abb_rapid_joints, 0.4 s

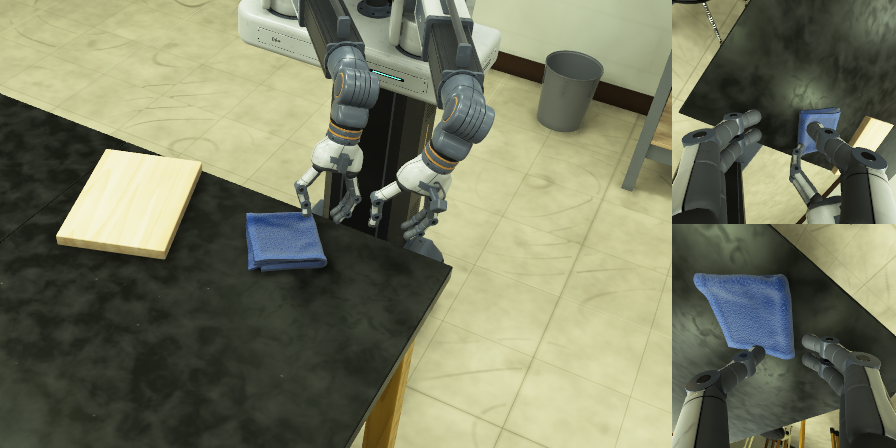R joints -38 93 221 -13 -82 -91, 628 209 84, 29 -6 -96, -59 77 -23, 40, tips 0 -30 145, 12 28 146, -12 28 146. L joints 26 98 209 23 -96 104, 657 357 141, 18 -34 -92, 57 -73 38, 50, tips 0 34 145, 12 -33 147, -12 -33 147. Torso joints 686. Camera 1743 721 1106, -70 -30 -65, -45 89 7
T_ROB_R: MoveAbsJ [-37.8,93.3,220.9,-13.0,-81.9,-90.6], vmax, fine, tool0;
T_ROB_R: g_MoveTo 40.2;
T_ROB_R: Set_thumb [0.0,-29.5,145.4];
T_ROB_R: Set_index [11.5,27.7,146.5];
T_ROB_R: Set_middle [-11.5,27.9,146.4];
T_ROB_L: MoveAbsJ [25.6,97.9,209.4,22.6,-96.4,104.4], vmax, fine, tool0;
T_ROB_L: g_MoveTo 50.1;
T_ROB_L: Set_thumb [0.0,34.2,145.4];
T_ROB_L: Set_index [11.5,-33.0,146.6];
T_ROB_L: Set_middle [-11.5,-33.1,146.7];
Set_torso [685.6];

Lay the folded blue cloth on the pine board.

T_ROB_R: MoveAbsJ [-36.1,93.0,253.5,-8.9,-85.7,-90.5], vmax, fine, tool0;
T_ROB_R: g_MoveTo 40.0;
T_ROB_R: Set_thumb [0.0,-29.8,145.2];
T_ROB_R: Set_index [11.5,27.6,146.5];
T_ROB_R: Set_middle [-11.5,27.7,146.4];
T_ROB_L: MoveAbsJ [25.2,102.4,179.6,5.6,-101.7,106.8], vmax, fine, tool0;
T_ROB_L: g_MoveTo 50.6;
T_ROB_L: Set_thumb [0.0,34.3,145.4];
T_ROB_L: Set_index [11.5,-33.4,146.7];
T_ROB_L: Set_middle [-11.5,-33.6,146.9];
